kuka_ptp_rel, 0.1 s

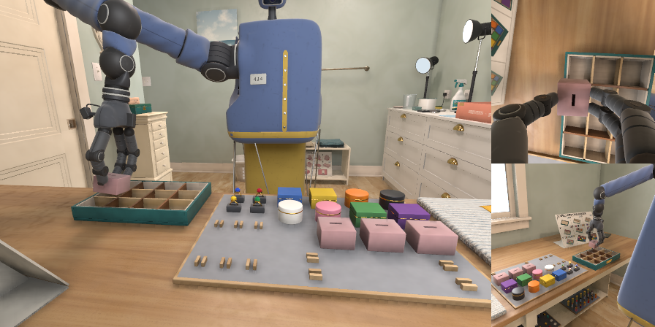R joints 125 49 -133 122 -69 1 -25, 675 -363 874, 14 -12 -98, -99 -2 -14, 51, tips 0 -37 176, 15 37 178, -15 37 178. Torso joints 586. Base. Camera 1246 64 1059, -95 -15 -26, -15 99 -2

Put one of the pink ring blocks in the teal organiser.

PTP_REL {A1 0.20, A2 1.47, A3 -0.39, A4 0.13, A5 -0.27, A6 -0.86, A7 -1.29}
GRIP(36.6)
